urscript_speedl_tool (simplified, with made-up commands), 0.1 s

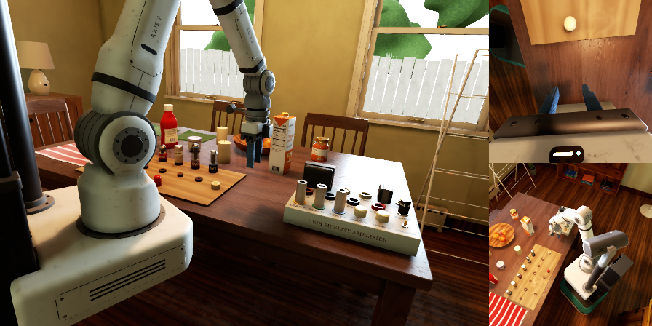R 44 267 807, 1 100 -1, 40 0 92, 46. Base. Camera 400, 2 32 95, 100 -6 0

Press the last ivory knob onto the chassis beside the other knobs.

speedl(in_tool([0.229, 0.023, 0.050, 0.00, 0.00, 0.00]), a=5)
rq_move(148)
set_base([0.000, 0.000, 0.00])
